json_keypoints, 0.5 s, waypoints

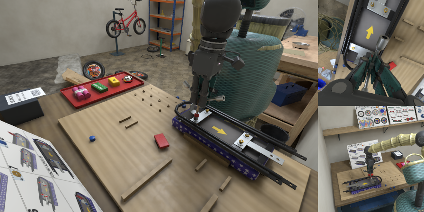R 596 184 156, 0 -1 -100, 99 17 0, 11. Camera 978 428 415, -55 -62 -56, -77 64 5
{"arm": {"points": [595.6, 184.8, 275.8, 580.6, 181.0, 155.8, 611.3, 186.3, 155.9]}}

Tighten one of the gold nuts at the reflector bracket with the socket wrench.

{"arm": {"points": [595.1, 185.3, 276.4, 561.9, 178.1, 156.2, 630.1, 190.3, 156.6]}}
